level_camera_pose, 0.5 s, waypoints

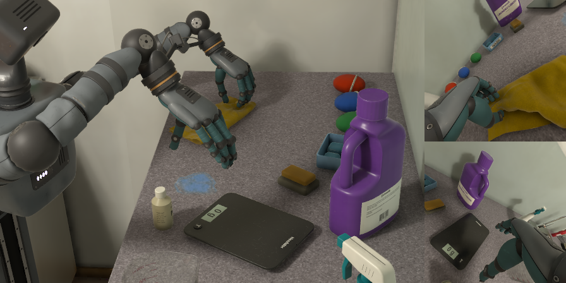R -49 665 1115, 0 100 0, 90 0 -44, 96, tips 15 -12 123, 21 106 124, 4 106 125, -13 107 122, -28 104 102. L 17 846 1668, 2 100 -1, -85 2 53, 29, tips 15 -25 124, 21 -69 125, 4 -69 125, -12 -69 122, -27 -71 109. Camera 879, -2 50 86, 100 5 0
R488666529500600500590500456096t500500500i500500500m500500500r500500500l500500500 L504712667502600499415502553029t500500500i500500500m500500500r500500500l500500500

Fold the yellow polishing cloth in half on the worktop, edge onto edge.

L515703669502600499415502553029m500500499l500500501
